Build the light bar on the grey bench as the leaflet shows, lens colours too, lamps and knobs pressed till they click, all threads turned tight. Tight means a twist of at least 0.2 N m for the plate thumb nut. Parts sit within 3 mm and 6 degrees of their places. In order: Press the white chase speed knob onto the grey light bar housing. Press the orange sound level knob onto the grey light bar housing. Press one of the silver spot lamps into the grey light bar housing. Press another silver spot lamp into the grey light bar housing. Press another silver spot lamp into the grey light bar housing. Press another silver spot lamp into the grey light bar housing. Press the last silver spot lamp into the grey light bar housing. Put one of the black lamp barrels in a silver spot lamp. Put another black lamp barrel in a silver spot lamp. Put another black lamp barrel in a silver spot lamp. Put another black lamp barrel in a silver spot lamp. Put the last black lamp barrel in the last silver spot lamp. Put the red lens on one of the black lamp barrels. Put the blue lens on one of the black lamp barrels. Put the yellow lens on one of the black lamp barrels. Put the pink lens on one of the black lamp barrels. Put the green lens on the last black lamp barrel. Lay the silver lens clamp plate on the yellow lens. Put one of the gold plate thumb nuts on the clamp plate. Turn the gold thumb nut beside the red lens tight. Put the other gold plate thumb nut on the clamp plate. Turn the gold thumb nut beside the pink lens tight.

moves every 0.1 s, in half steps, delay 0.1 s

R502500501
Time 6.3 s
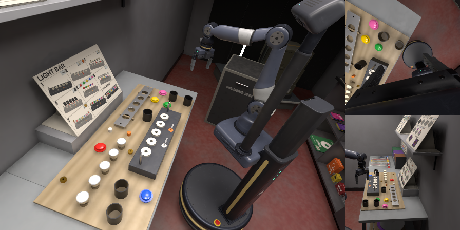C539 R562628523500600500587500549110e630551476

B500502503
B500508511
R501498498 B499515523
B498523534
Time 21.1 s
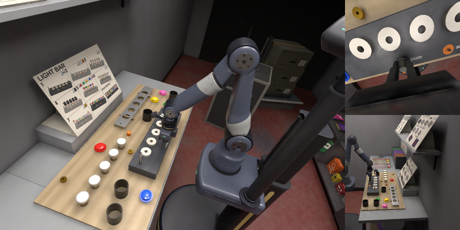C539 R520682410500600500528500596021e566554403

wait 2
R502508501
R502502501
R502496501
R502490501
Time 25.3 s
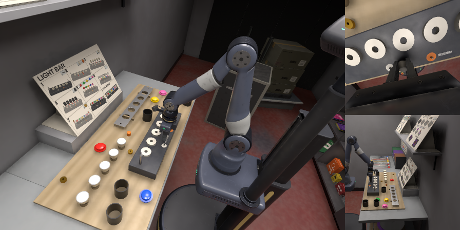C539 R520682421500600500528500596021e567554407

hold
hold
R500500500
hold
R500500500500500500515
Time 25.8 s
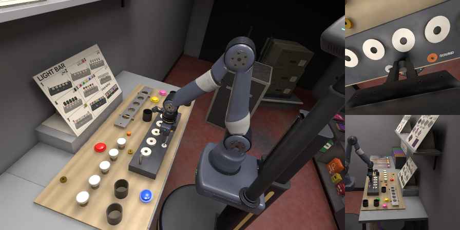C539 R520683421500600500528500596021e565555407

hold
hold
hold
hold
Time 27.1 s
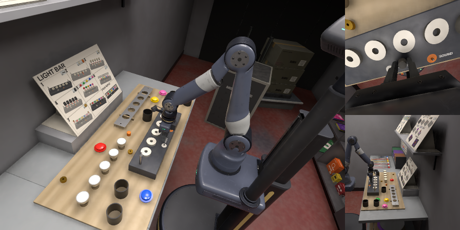C539 R519682421500600500528500596024e566554407

hold
hold
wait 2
R500484500
R502470496
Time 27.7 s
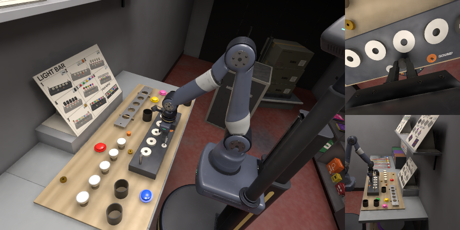C539 R519682421500600500528500596021e566554407

R503472473
R504480451
R502492451
R504500462
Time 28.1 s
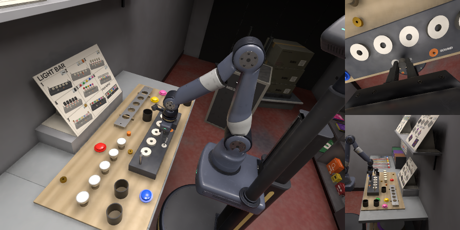C539 R519676416500600501528499596021e571552403

R503502479
hold
hold
hold
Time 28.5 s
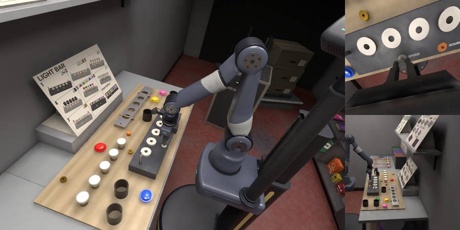C539 R520676410500600500527500596021e572552402

hold
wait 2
R502506501
R502512501
R502514501
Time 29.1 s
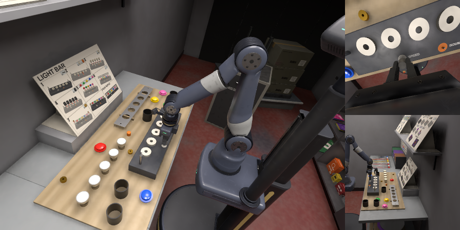C539 R520677410500600500528500596021e571552402

R502512501
R502512501
R500510500
hold
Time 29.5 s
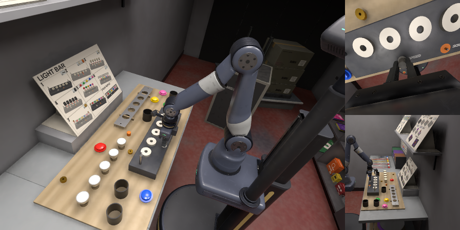C539 R520680410500600500528500596021e569553402

hold
hold
R502504501
R502508501
R502510501
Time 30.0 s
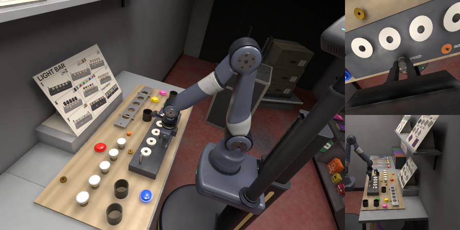C539 R520681410500600500528500596021e568553402

R502510501
R502514501
R502516501
hold
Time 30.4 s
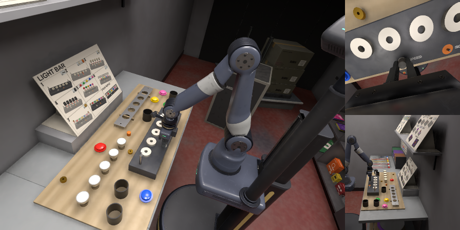C539 R520682410500600500528500596021e567554402

R502514501
R502508501
R502504501
R502498501
R502494501
hold
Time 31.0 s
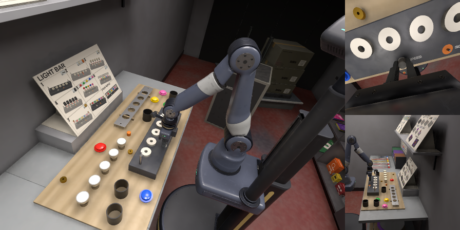C539 R520682410500600500527500596021e567554402

hold
R502492501498502499512
hold
hold
hold
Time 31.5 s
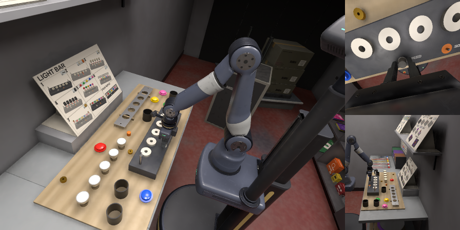C539 R520681410500600500528500596033e568553402

R500494500
R502478501
R499460502500500500508
R494442504
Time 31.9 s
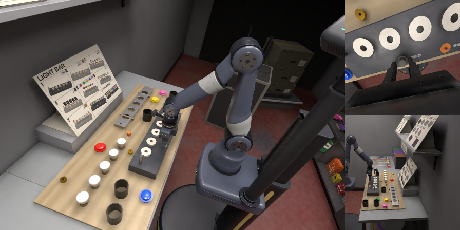C539 R520679410500600500528500596033e570553402

R480452511
R455480524
R433508534
R422526538
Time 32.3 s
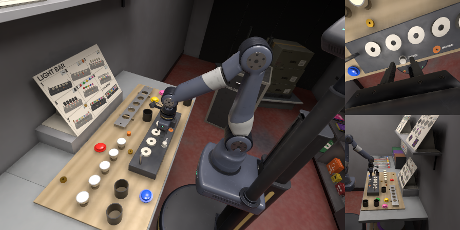C539 R515670413500600500528500596041e573552402

R421532539
R419532540
R416532541
R416534541
